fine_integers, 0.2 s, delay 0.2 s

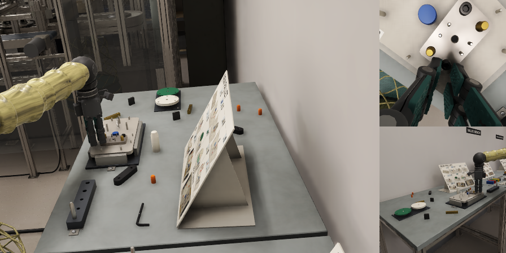R 549 -379 72, 1 0 -100, -10 -100 0, 16. Base. Camera 227 -1653 672, 42 80 -42, 86 -50 -8
54874,-37928,7235,-31348,1513,-208,1589,0,0,0

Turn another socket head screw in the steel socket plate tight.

55371,-39301,7142,-29390,-11116,-121,1590,1,0,1
